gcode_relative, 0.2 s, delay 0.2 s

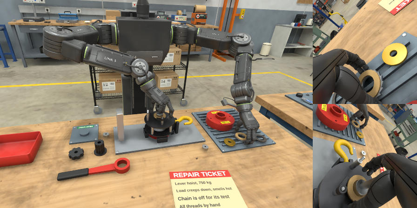R 464 3 113, 1 0 -100, 64 77 0, 66, tips 13 -2 104, 20 77 105, 6 77 105, -8 35 50, -18 34 45. L 576 339 23, 0 0 -100, -100 0 0, 61, tips 13 4 104, 20 -70 105, 5 -70 105, -9 -33 56, -18 -33 50. Base. Camera 1068 -187 508, -84 24 -49, 25 97 4

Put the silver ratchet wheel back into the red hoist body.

T1 G91 G1 X0.0 Y0.0 Z0.0 A0.0 B0.0 C0.0 S64.6
T1 M100 (ring) 0.1 0.1 0.9
T1 M100 (little) 0.9 -1.3 2.8
T2 G91 G1 X0.0 Y0.0 Z0.0 A0.0 B0.0 C0.0 S54.2
T2 M100 (index) 0.0 2.8 0.0
T2 M100 (middle) 0.0 3.0 0.0
